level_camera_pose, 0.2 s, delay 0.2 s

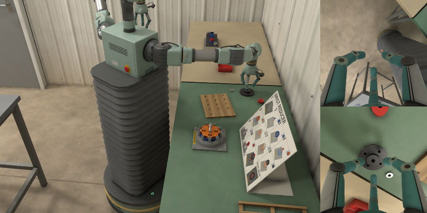R 511 1046 1645, 0 100 0, -100 0 -5, 49, tips 0 -32 146, 28 16 146, -28 17 146. L -145 769 1981, 0 100 0, 87 0 -50, 45, tips 0 31 147, 27 -15 147, -27 -15 147. Base. Camera 1965, -2 59 81, 100 4 0
R628761661500600500400500495049t500500500i500500500m500500500 L464692745500600500587500450045t500500500i500500500m500500500 B500500500

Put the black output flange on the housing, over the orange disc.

R628765661500600500400500495049 Lm500501500
